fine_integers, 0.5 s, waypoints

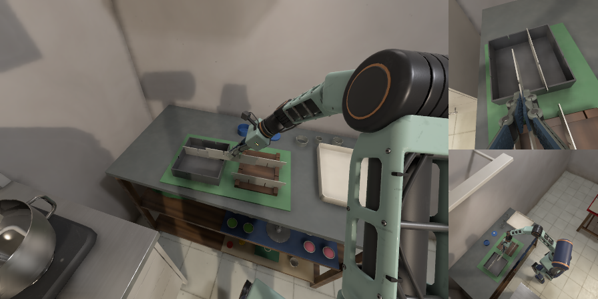R 432 435 135, -20 58 -79, 94 33 0, 1. Base. Head 33 46. Camera -13 179 684, 58 38 -72, 55 -84 0
43233,43511,13526,-14832,-20862,-5045,148,0,0,0,5808,7987

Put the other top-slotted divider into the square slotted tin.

37318,56284,11890,-14817,-20883,-5126,1,1,14,-3,5787,7980
